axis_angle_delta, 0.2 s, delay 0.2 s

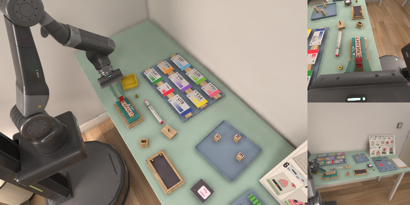R 420 2 868, 8 -73 -68, -99 -11 0, 19. Base. Camera 378 -638 1651, 17 56 -81, 90 -43 -11

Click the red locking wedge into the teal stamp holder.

position: 0.0 0.0 -1.3; rotation: 0.92 0.37 -0.15 0.1; gripper: 1.3
base: 0.0 0.0 0.0
